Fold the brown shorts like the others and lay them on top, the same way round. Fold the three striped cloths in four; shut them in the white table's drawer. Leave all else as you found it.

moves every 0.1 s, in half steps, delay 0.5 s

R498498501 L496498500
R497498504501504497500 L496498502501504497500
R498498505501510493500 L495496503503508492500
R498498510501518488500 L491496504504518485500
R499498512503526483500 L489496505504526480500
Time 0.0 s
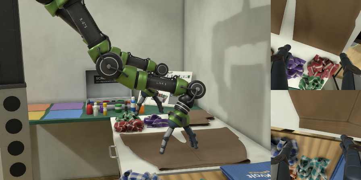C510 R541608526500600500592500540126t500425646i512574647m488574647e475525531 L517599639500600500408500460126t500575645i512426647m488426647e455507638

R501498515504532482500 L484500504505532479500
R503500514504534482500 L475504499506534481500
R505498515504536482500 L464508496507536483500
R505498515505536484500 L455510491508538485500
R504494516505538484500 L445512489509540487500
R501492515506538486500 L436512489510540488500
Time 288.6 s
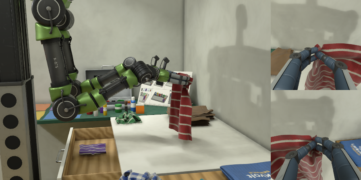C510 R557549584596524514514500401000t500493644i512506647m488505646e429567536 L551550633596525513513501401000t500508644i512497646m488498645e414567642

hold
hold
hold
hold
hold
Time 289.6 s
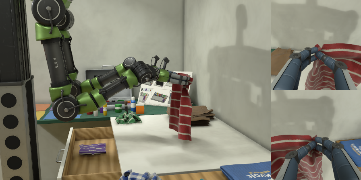C510 R557549584596524514514500401000t500493644i512506647m488505646e429567536 L551550633596525513513501401000t500508644i512497646m488498645e414567642

R498540496 L496536504
R494552496498500501500 L493548504
R487558496 L486552503
R478558496 L477556498498500501500
R467552496501500502500 L467552496499500503500
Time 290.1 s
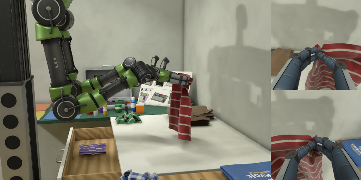C510 R557550584596524514514500401000t500493644i512506647m488505646e429567536 L551551633596524513513501401000t500508644i512497646m488498645e414567642

R459548494500500504500 L459548494499500503500
R452542493500500504500 L452542493500500504500
R449538492498500505500 L449538492500500504500
R447538493498500505500 L447538493500500504500
R447536493500500504500 L447538493498500505500
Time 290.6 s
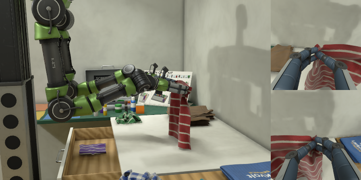C510 R555561584596524513514500401000t500493644i512506647m488505646e424567535 L548561633596524514514500401000t500508644i512497646m488498645e409567642

R447536493500500504500 L447536493498500505500
R447536493500500504500 L447534493
R445536492498500505500 L447534493500500504500
R445534492498500505500 L445534492500500504500
R445532492498500505500 L445532492500500504500
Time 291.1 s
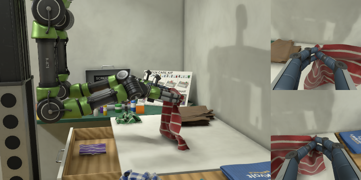C510 R546570582595528513514500401000t500493644i512506647m488505646e415567532 L539570632595527514514500401000t500508644i512497646m488498645e399567642

R445532492500500504500 L445532492500500504500
R445532492500500504500 L445534492498500505500
R445532492500500504500 L443532493498500505500
R443530493498500505500 L443532493498500505500
R443530493498500505500 L443530493501500506500
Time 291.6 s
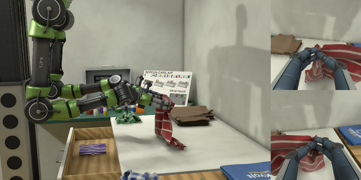C510 R535578581594532513514500401000t500493644i512506647m488505646e404566528 L528578630594531513514500401000t500508644i512497646m488498645e388566643

R443530493499500507500 L443530493499500507500
R445530492 L442530491499500507500
R443528493499500507500 L445530492498500505500
R442528491499500507500 L445528492498500505500
R442528491499500507500 L443528493499500507500
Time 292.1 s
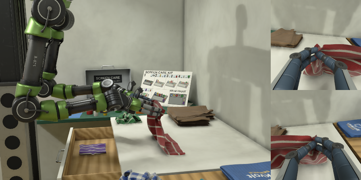C510 R523585579593535513514500401000t500493644i512506647m488505646e395563524 L516585628593535513514500401000t500508644i512497646m488498645e377563644

R443526493 L443526493
R450522494500500504500 L450522494500500504500
R459518494500500504500 L460518496500500504500
L476512496
hold
